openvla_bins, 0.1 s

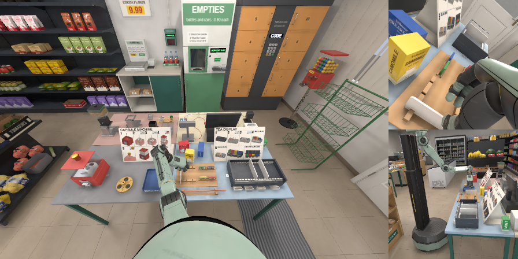R -99 289 975, 1 73 68, 100 -2 1, 24, tips 19 34 148, 30 78 150, 8 78 150, -13 49 79. Base. Head 6 43. Camera 975, 0 -73 -68

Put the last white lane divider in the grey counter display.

127 129 129 128 128 128 54 128 128 128 128 128 128 128 128 128 128 128 128 128 128 128 128 128
